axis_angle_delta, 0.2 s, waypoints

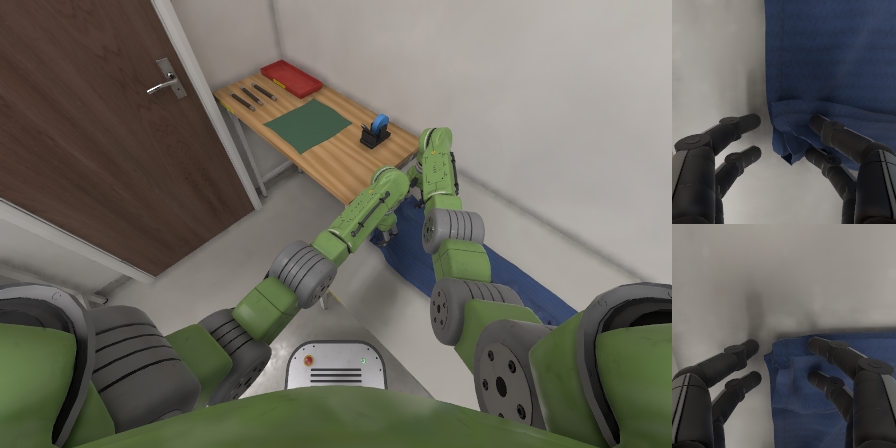R 651 -283 26, 1 -1 -100, -70 -72 0, 46, tips 18 -31 147, 18 31 146, -18 32 146, -18 -32 147. L 498 -136 26, 1 -1 -100, -70 -72 0, 46, tips 19 31 146, 18 -30 147, -18 -31 146, -18 30 147. Base. Head 0 58. Camera 104 -2 723, 53 0 -85, 0 -100 0

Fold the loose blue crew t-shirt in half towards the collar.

right position: 0.0 0.0 0.0; gripper: 4.6; thumb: 0.0 0.0 0.0; index: 0.0 0.0 0.0; middle: 0.0 0.0 0.0; ring: 0.0 0.0 0.0
left position: 0.0 0.0 0.0; gripper: 1.8; thumb: 0.0 -1.2 -0.3; index: 0.0 1.9 -0.5; middle: 0.0 1.9 -0.5; ring: 0.0 -1.8 -0.5
base: 0.0 0.0 0.0
head: -0.1 0.0
